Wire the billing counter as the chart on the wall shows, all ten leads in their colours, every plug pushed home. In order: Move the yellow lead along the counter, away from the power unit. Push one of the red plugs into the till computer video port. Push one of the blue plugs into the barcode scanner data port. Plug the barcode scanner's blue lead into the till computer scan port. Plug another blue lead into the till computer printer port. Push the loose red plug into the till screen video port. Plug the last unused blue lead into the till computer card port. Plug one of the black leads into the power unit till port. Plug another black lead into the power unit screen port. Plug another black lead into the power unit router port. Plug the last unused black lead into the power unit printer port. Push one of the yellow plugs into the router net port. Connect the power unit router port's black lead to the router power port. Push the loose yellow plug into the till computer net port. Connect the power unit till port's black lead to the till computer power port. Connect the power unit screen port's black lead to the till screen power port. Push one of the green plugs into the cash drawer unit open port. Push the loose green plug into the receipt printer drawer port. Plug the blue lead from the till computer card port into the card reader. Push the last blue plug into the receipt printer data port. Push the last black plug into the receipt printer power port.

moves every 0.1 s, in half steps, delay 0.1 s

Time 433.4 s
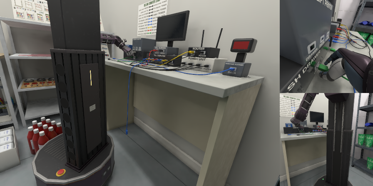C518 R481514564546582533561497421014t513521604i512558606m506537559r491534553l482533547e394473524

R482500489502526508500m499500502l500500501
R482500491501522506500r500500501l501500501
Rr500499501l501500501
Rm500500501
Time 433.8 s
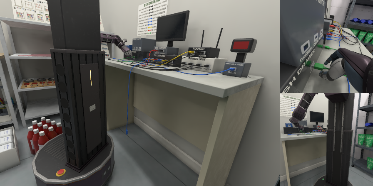C518 R478514562547585526548500412013t513522604i513558606m505537561r492534555l482533549e393471528

Rm500500501l500500501
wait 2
R501498497t500505500i501493499
hold
R502498499i501493500
R503498501t500504500i500495500
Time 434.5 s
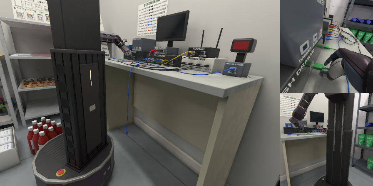C518 R479514562546585526548500412008t513525605i513553605m505537562r492534556l482533550e394470528

R503498505t500504500
R503498505t500501499
R503498507t502513495i503485494m500499499r500500499l500500499
R507498510t504524489i506473486m500500497r500500497l500500498
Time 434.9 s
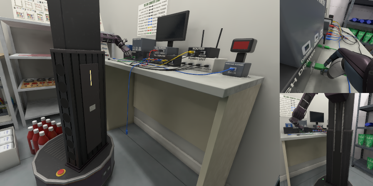C518 R479514563546585526548500412004t512527604i513551606m505537562r492534556l482533550e395470529

R510498511t505529486i507468482l501500498
R510498513t505530484i507467480m500500497l501501498
R514498516502500499500t504529484m500500497r500500498l501501498
R515498517i507467480r500500498
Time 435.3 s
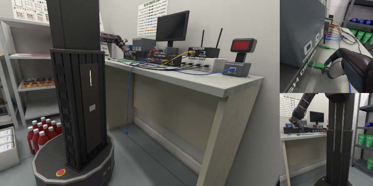C518 R479514563546585525548500412000t512532603i513549605m505537559r492534553l482533548e396470530

Rt506524487i507470482m500500497r500500498l500500498
Rt506523489i506471484r500500498l500500498
Rt506521490i506473485m500500498r500500498
Rt505519492i505474487m500500498r500500498l500500498
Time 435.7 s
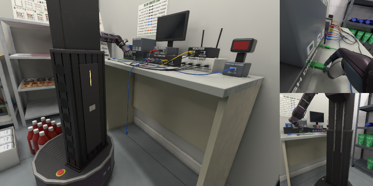C518 R480514564546585525547500412000t510535602i513548605m505537556r492534550l482534545e397469531

Rt505516493i505477489m500500498r500501498
Rt504513495i504479491m500500498
Rt504510496i503482493l500501499
Rt504508497i503484494r500501499
Rt504507498i503485495
R511498508502496499500t503505498i502487495
R505496502502494499500t503498501i501495498m500500502r500500503l501499502
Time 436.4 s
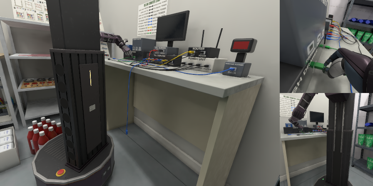C518 R480514564546585525547500412000t510534602i514549606m505537553r492535548l482535543e397469531

R497488493501488497500t502490502i499505500m500499506r500499507l500499504
R484474481501482497500t502487502i499509500m500499508r500499506l500499504
R480462463502480499500t502487501i499510500l500499503
R483462440500484500500t501493501i500506500m500500504r500500502
